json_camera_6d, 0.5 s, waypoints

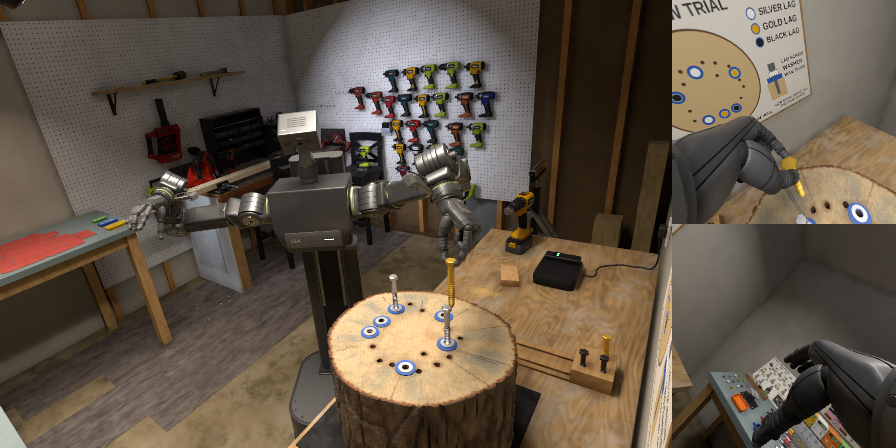R -502 21 1098, 1 96 -29, -18 -28 -94, 81, tips 13 -10 103, 18 89 104, 3 90 105, -11 90 102, -24 88 86. L 220 67 772, -21 97 10, -63 -21 75, 7, tips 13 -26 104, 13 -52 105, 6 -38 52, -8 -35 47, -18 -35 43. Base. Camera 1566, -12 -92 -38
{"right": {"position": [-0.502, 0.021, 1.098], "rotation": [0.983, -0.062, -0.171, -0.182, -0.284, -0.942], "gripper": 0.081, "thumb": [0.013, -0.010, 0.103], "index": [0.018, 0.089, 0.104], "middle": [0.003, 0.090, 0.105], "ring": [-0.011, 0.090, 0.102], "little": [-0.024, 0.088, 0.086]}, "left": {"position": [0.220, 0.067, 0.772], "rotation": [-0.751, -0.093, -0.654, -0.627, -0.209, 0.750], "gripper": 0.007, "thumb": [0.013, -0.026, 0.104], "index": [0.013, -0.052, 0.105], "middle": [0.006, -0.038, 0.052], "ring": [-0.008, -0.035, 0.047], "little": [-0.018, -0.035, 0.043]}, "base": [0.000, 0.000, 0.000]}

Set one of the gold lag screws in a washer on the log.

{"right": {"position": [-0.502, 0.021, 1.098], "rotation": [0.983, -0.062, -0.170, -0.181, -0.284, -0.942], "gripper": 0.081, "thumb": [0.013, -0.010, 0.103], "index": [0.018, 0.089, 0.104], "middle": [0.003, 0.090, 0.105], "ring": [-0.011, 0.090, 0.102], "little": [-0.024, 0.088, 0.086]}, "left": {"position": [0.129, 0.153, 0.756], "rotation": [-0.779, -0.098, -0.620, -0.587, -0.233, 0.775], "gripper": 0.000, "thumb": [0.014, -0.036, 0.101], "index": [0.015, -0.042, 0.101], "middle": [0.006, -0.038, 0.052], "ring": [-0.008, -0.035, 0.048], "little": [-0.018, -0.035, 0.043]}, "base": [0.000, 0.000, 0.000]}
